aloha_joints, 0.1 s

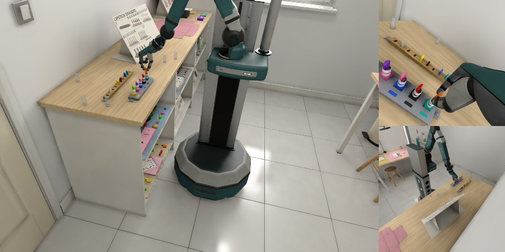R joints 82 22 135 -14 11, 140 -445 884, 11 1 -99, -2 -100 -1, 2, tips 15 34 124, 16 58 125, 7 44 68. Torso joints 619. Base. Camera 1375 56 1526, -77 -14 -62, -23 97 6
[1.439, 0.389, 2.350, -0.237, 0.191, 0.02, 0.015, 0.034, 0.124, 0.016, 0.058, 0.125, 0.007, 0.044, 0.068, 0.619, 0.000, 0.000, 0.000]

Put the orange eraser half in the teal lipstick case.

[1.439, 0.389, 2.351, -0.238, 0.184, 0.00, 0.016, 0.039, 0.123, 0.016, 0.055, 0.124, 0.007, 0.044, 0.069, 0.619, 0.000, 0.000, 0.000]
